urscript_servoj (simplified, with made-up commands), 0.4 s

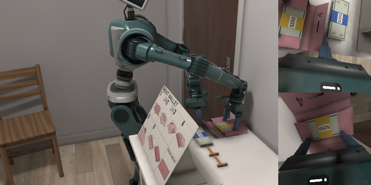R joints 79 33 -114 65 97 -70 20, 503 -269 25, -18 -6 -98, -20 98 -3, 98. L joints 61 -7 -103 73 -117 38 10, 354 -235 29, 5 -59 -81, -98 -18 7, 0. Torso joints 443. Base. Camera 66 -1637 828, -1 92 -40, 100 -1 -6
right: servoj([1.3850, 0.5695, -1.9896, 1.1322, 1.7002, -1.2245, 0.3559])
right: rq_move(27)
left: servoj([1.0700, -0.1248, -1.8039, 1.2807, -2.0502, 0.6651, 0.1822])
left: rq_move(255)
set_torso([0.443])
set_base([0.000, 0.000, 0.0000])

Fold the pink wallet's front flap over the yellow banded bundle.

right: servoj([1.3590, 0.5600, -1.9900, 1.1038, 1.7059, -1.2108, 0.3219])
left: servoj([1.1156, -0.1125, -1.7684, 1.2122, -1.9623, 0.6682, 0.0632])
set_torso([0.442])
set_base([0.000, 0.000, 0.0001])
